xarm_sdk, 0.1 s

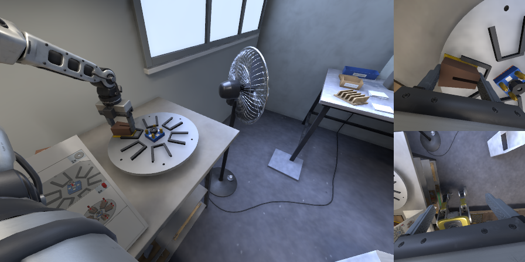R 375 -149 1286, 0 0 -100, 0 -100 0, 110. L 386 532 966, 0 0 -100, 35 -93 0, 74. Base. Head 28 41. Camera 114 40 1350, 67 36 -65, 47 -88 0
right.set_servo_cartesian([375.2, -149.0, 1285.8, -180.0, 0.0, 0.0])
right.set_gripper_position(850)
left.set_servo_cartesian([386.2, 531.7, 966.0, -179.9, -0.2, 20.8])
left.set_gripper_position(568)
base.move(0.0, 0.0, 0.0)
head.move(28.1, 40.6)

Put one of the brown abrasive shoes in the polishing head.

right.set_servo_cartesian([375.3, -149.0, 1285.7, -180.0, 0.0, 0.0])
left.set_servo_cartesian([391.8, 514.6, 966.0, -180.0, -0.2, 20.8])
left.set_gripper_position(490)
head.move(28.0, 40.5)
